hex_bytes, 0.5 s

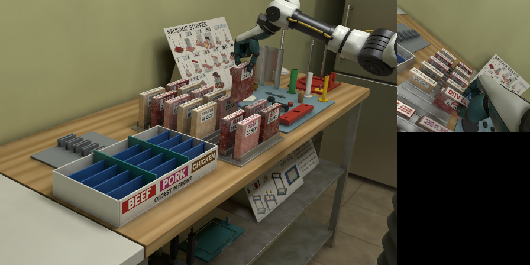R 168 406 1517, 0 100 0, -82 0 57, 7, tips 15 31 124, 15 63 125, 7 44 66, -9 40 58, -21 41 53. Base. Camera 638, 2 39 92, 100 -6 0

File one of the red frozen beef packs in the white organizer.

CC278D6EF800800800FFF80080080080080080080280E7E37F880D7EE7FE8087F1800800800
